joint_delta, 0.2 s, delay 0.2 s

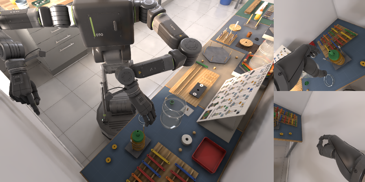R joints 123 80 -119 126 -114 51 -137, 439 -303 312, 17 4 -98, 96 21 17, 0, tips 32 78 95, 29 110 122, 6 40 64, -10 37 59, -22 37 54. L joints 81 29 -87 103 47 -104 109, 498 132 211, 0 0 -100, -77 -63 0, 71, tips 15 -4 125, 21 -90 126, 4 -90 125, -13 -90 122, -28 -92 108. Torso joints 374. Base. Camera 865 92 893, -61 4 -79, 9 100 -2

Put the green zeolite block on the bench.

R501500500502500501502500t500500500i500500500m500500501r500500500l500500501 L504422502343495515492501t500500500i500499500m500499500r500499500l500500500 B500500500
